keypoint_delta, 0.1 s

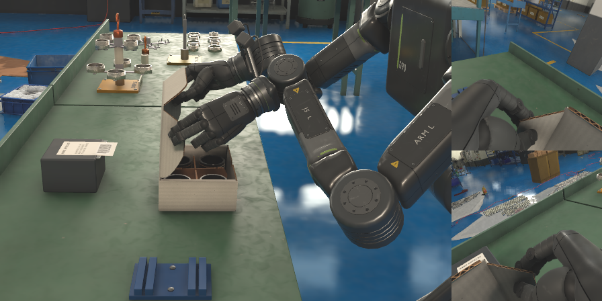R -96 383 1246, -65 62 -45, -61 -8 79, 0, tips 18 40 123, 28 51 124, 9 53 123, -10 41 58, -21 40 52. L -73 383 1035, -72 62 31, 44 7 89, 0, tips 16 -44 122, 23 -55 126, 7 -57 122, -10 -41 57, -21 -40 52. Base. Camera 548, 1 37 93, 100 -3 0

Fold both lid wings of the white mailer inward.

R502502496504499496503498495t502531484i491485493m496488493r499501499l500501500 L502500505503501504501500505t503472484i495524488m499508497r500500500l500500499 B500500500
